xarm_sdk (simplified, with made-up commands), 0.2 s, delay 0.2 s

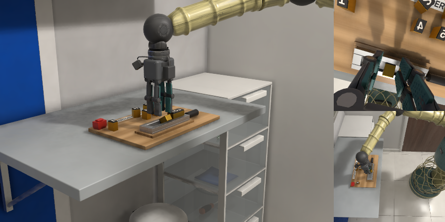R 864 90 77, 0 0 -100, -9 -100 0, 36. Camera 184 1013 402, 55 -78 -28, -82 -58 -1
arm.set_servo_cartesian([863.9, 89.7, 76.7, -179.9, 0.1, -5.1])
arm.set_gripper_position(276)

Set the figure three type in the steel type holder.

arm.set_servo_cartesian([863.8, 91.7, 70.2, -179.8, 0.1, -5.1])
